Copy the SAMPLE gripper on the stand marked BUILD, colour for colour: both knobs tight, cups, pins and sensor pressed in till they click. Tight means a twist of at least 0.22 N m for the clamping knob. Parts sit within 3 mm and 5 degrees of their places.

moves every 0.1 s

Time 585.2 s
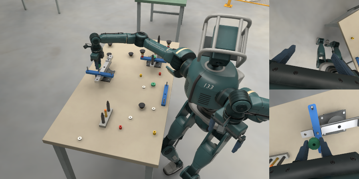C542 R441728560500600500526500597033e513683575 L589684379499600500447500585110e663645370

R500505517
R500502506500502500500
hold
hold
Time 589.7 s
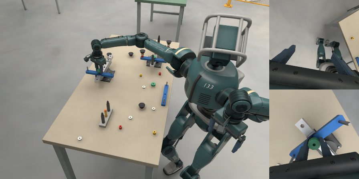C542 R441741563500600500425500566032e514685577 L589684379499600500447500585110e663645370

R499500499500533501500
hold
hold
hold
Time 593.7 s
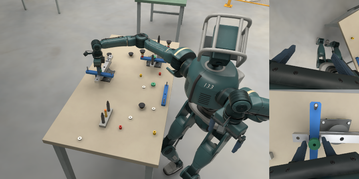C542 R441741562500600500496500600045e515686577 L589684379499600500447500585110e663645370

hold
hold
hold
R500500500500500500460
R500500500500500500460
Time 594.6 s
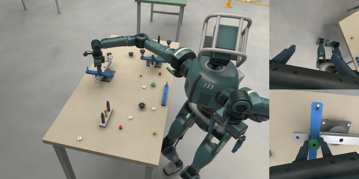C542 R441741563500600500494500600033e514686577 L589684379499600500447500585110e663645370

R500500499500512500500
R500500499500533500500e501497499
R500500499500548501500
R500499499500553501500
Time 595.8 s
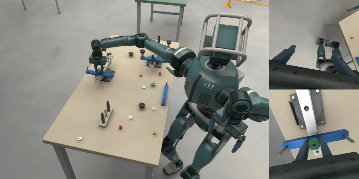C542 R441741563501600500594500467033e514686577 L589684379499600500447500585110e663644370

R500499499500554501500
R499499499500554501500
R499499499500554501500
R499499499500553501500
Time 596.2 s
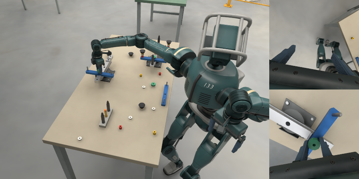C542 R441741563501600500543499410033e514686577 L589684379499600500447500585110e663644370

R499499499500553501500e501497501 Le500500501
R499499499500554501500
R499499499500554501500
R499499499500553501500
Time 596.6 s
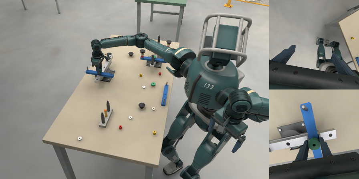C542 R441741563501600499467500406033e514686577 L589684379499600500447500585110e663644370

R500499499501553501500
R500499499500554501500
R500499499500554501500
R500499499500554501500e500497499
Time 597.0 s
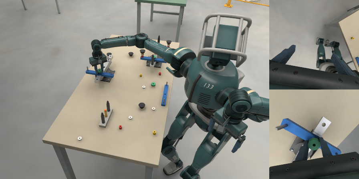C542 R441741563500600500410500457033e515686577 L589684379499600500447500585110e663644370

R499499499500553501500
R500499499500553501500
R500499499500554501500
R500499499499554501500
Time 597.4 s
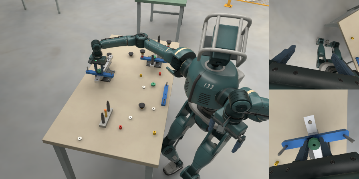C542 R441741563501600500405500533033e514685577 L589684379499600500447500585110e663644370

R500498499499554501500
R500498499500554501500
R500498499500542501500
R500498499500521501500
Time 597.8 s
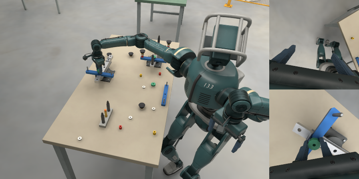C542 R441741563501600500446501584033e514686577 L589684379499600500447500585110e663644370

hold
hold
R500498499500500501513
hold
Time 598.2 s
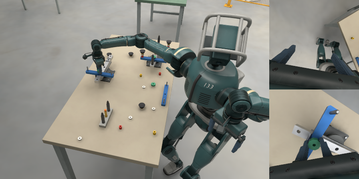C542 R441741562500600499456501590036e514686577 L589684379499600500447500585110e663644370

R500499500
hold
R500501501500496500500
R500500500501478500500
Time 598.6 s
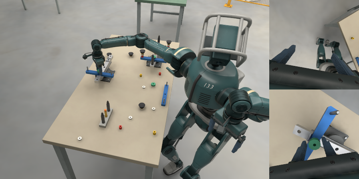C542 R441741562500600500455500589046e515686577 L589684379499600500447500585110e663644370

R500500500501458500500
R500500500500448499500
R500500500500447499500
R500500500500447500500
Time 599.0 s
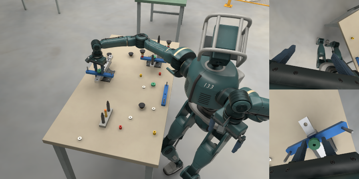C542 R441741562500600500408500540046e514686577 L589684379499600500447500585110e663644370

R500500500500447500500
R500500500501446500500
R500500500501446500500
R500500500500446499500e500497500 Le500500500
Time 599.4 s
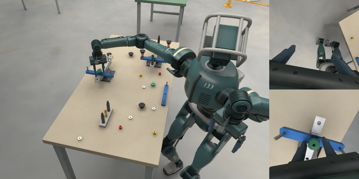C542 R441741562499600500404499473046e515687577 L589684379499600500447500585110e663644370

R500500500500447499500
R499500500500447500500
R500501500501446500500
R501500500501446500500
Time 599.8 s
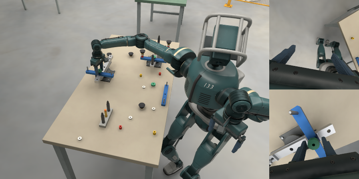C542 R441741562500600500451500413046e515687577 L589684378499600500447500585110e663644370

R500499500500447499500
R500500501500447499500
R500500500500446500500
R500500500501446500500e501497500
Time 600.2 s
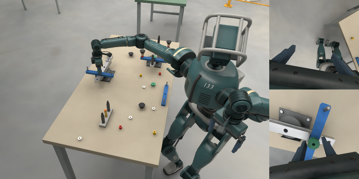C542 R441741562500600500527500404046e515687577 L589684379499600500447500585110e663644370

R500500500501447500500
R500500499500447500500
R500501500500447499500
R500500500501446499500
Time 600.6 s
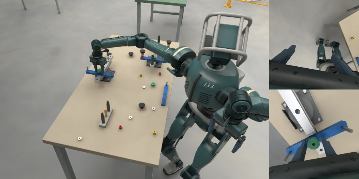C542 R441741562500600500591500459046e515686577 L589684379499600500447500585110e663644370

R500500500501446500500
R500500500500447500500
R500500500500447500500
R500500500500446500500
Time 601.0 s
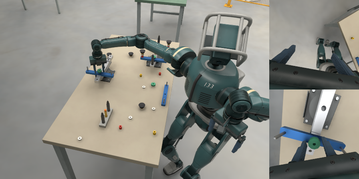C542 R441741562500600500597500526046e515687577 L589684379499600500447500585110e663644370

R500500500500446500500e500497500 Le500500501
R500499500500446500500
R499499500501446500500
R500501501501447499500
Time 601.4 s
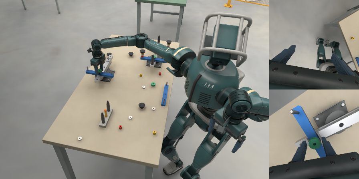C542 R441741562500600500540500591046e515686577 L589684379499600500447500585110e663644370

R500500500500451499500
R500500500500468500500
R500500500
hold
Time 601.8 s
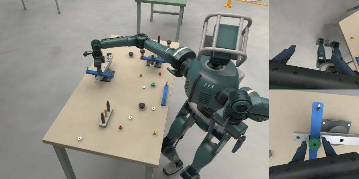C542 R441741562500600500494500600046e515687577 L589684379499600500447500585110e663644370

hold
R500500500500500500460
R500500500500500500460
R500500500500500500460
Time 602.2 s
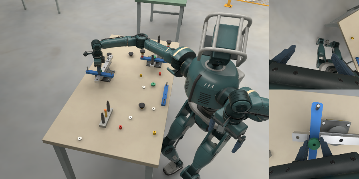C542 R441741563500600500494500600033e515687577 L589684379499600500447500585110e663644370

R500500499500500500466
hold
hold
R500500499500512500500
R500500499499533500500
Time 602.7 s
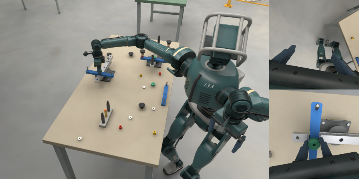C542 R441741563500600500500500600033e515687577 L589684379499600500447500585110e663644370

R500500499499548500500
R500500499500553500500
R500500499499553501500e500497500 Le500500501
R500500498499554501500
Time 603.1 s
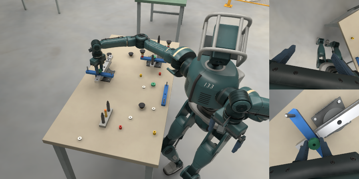C542 R441741563500600500567500575033e514687577 L589684379499600500447500585110e663644370

R500500498499554501500
R500500498499553501500
R500500498499553501500
R500500498499554501500
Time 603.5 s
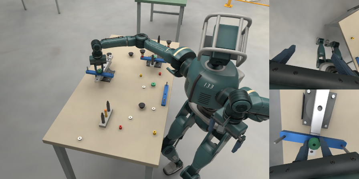C542 R441741563500600500600500506033e514687577 L589684379499600500447500585110e663644371

R500500498500554501500
R500499498500553501500
R499499498500553501500
R499499498500554501500e501497501 Le500501500
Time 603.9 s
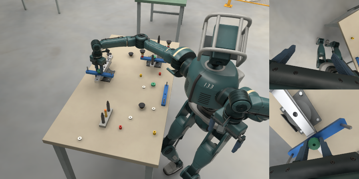C542 R441741563501600500575500434033e514687577 L589684379499600500447500585110e663644371

R499499498500554502500
R499499498500553502500
R499499499500554501500
R499499499500554501500
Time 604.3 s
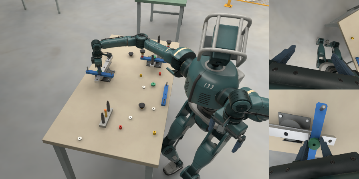C542 R441741563500600500506500400033e514687577 L589684379499600500447500585110e663644371

R499499499500554501500
R499499499500553501500
R499499499500553501500e500498499
R499499499500554501500
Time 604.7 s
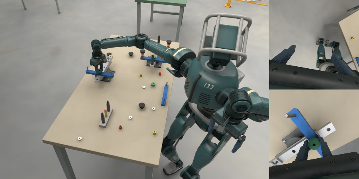C542 R441741563501600500434500425033e514687577 L589684379499600500447500585110e663644371

R499499499500554501500
R499499499500554501500
R499499499500553501500
R499499499500553502500
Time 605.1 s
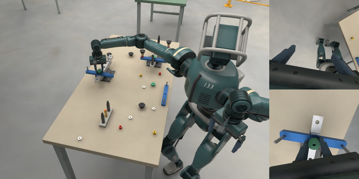C542 R441741563501600500400501494033e514687577 L589684379499600500447500585110e663644371

R500499499500554502500e502498501
R500499499500554501500
R500499499500553501500
R500499499500553501500
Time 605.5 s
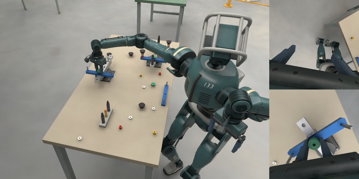C542 R441741563501600500425501566033e514686577 L589684379499600500447500585110e663644370

R500499499500542501500
R500499499500521501500
R500499499500506501500
hold
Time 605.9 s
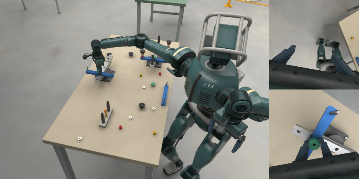C542 R441741563500600500455500589033e514687577 L589684379499600500447500585110e663644370

hold
R500499499500499501513
hold
hold
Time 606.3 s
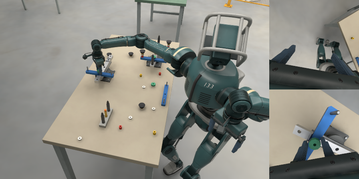C542 R441741562500600500455500589044e515687577 L589684378499600500447500585110e663644370

hold
R500500501501489500500
R500500500501468500500
R500500500500452499500
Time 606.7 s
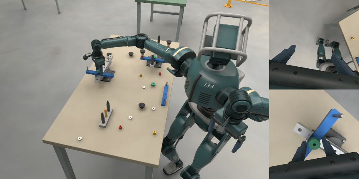C542 R441741562499600500438499578046e515687577 L589684379499600500447500585110e663644370

R500500500500447499500
R500500500500446500500
R500500500500446500500
R500500500501447500500
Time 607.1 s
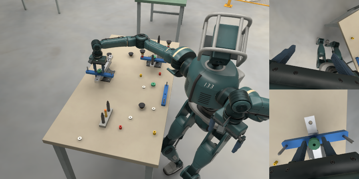C542 R441741562500600500401500511046e515687577 L589684379499600500447500585110e663644370

R500500500501447500500
R500500500500446499500
R500500500500446499500e499497499 Le500500500
R500500500501447500500
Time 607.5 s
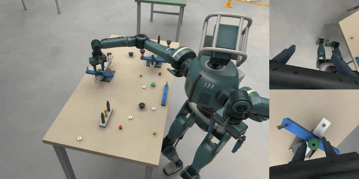C542 R441741562500600500422500438046e514687577 L589684379499600500447500585110e663644370

R500500500500447500500
R501501500500446499500
R500500500500446499500
R500500500501447500500
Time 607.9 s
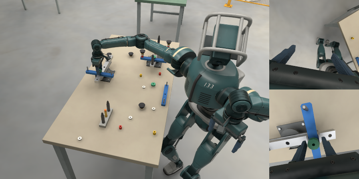C542 R441741562500600500479500402046e515687577 L589684379499600500447500585110e663644370

R500500500501447500500
R500500500500447500500
R500500500500446499500
R500500500501446500500e500497500 Le499500500
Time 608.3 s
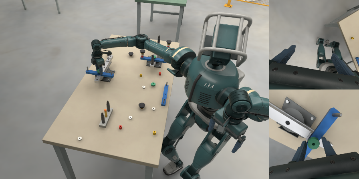C542 R441741562500600500562500421046e515688577 L589684379499600500447500585110e663644370

R500500500501446500500
R500499500500447500500
R500500500500447499500
R500500500500446500500
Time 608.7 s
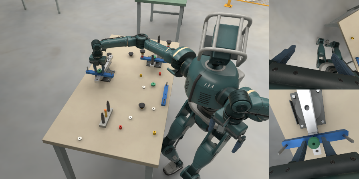C542 R441741562500600500599500488046e515687577 L589684379499600500447500585110e663644370

R500500500501446500500
R500500501501447500500
R500500500500447499500
R500500500500446499500
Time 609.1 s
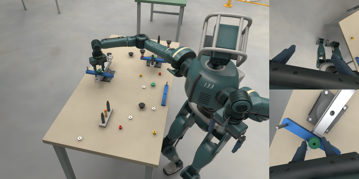C542 R441741562500600500585500553046e515688577 L589684379499600500447500585110e663644370

R500500500500446500500e500497500 Le500500500
R500500500500446500500
R500500500500447500500
R500501500501459500500
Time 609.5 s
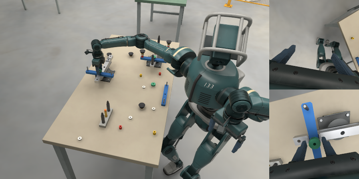C542 R441741562500600500522500598046e515687577 L589684379499600500447500585110e663644370

R500500500500479500500
R500500500500494500500
R500500500
hold
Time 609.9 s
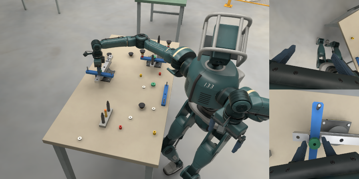C542 R441741562500600500494500600046e515687577 L589684379499600500447500585110e663644370

R500500500500500500460
R500500500500500500460
R500500500500500500460
hold
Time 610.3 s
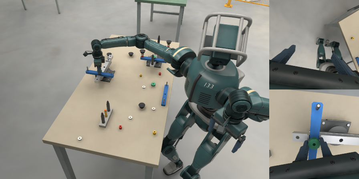C542 R441741563500600500494500600032e515687577 L589684379499600500447500585110e663644370

hold
hold
R500500499500512500500
R500500499499533500500
R500500499499548501500
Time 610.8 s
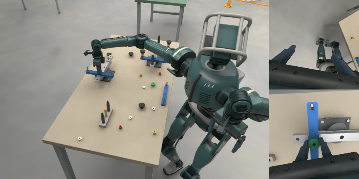C542 R441741563500600500515500599032e514687577 L589684379499600500447500585110e663644370

R500500499499553501500
R500500499499554501500
R500500499499554501500
R500500499499554501500e500497500 Le500500500
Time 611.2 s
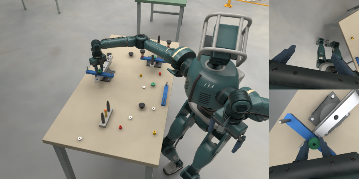C542 R441741563500600501574499567032e514688577 L589684379499600500447500585110e663644370

R500500499499554501500
R500500498499553501500
R500500499499553501500
R500499499500553502500
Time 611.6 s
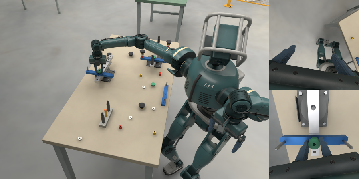C542 R441741563501600500599499486032e514687577 L589684379499600500447500585110e663644370

R500499499500554502500
R500499499500554501500
R500499499500554501500
R499499499500554501500
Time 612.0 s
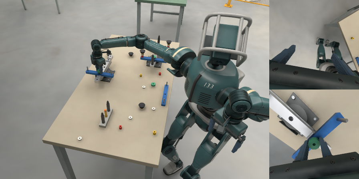C542 R441741563501600500568500426032e514688577 L589684379499600500447500585110e663644370

R499499499500553501500e501497501 Le501500500
R499499499500553501500
R500499499500554501500
R500499499500554502500
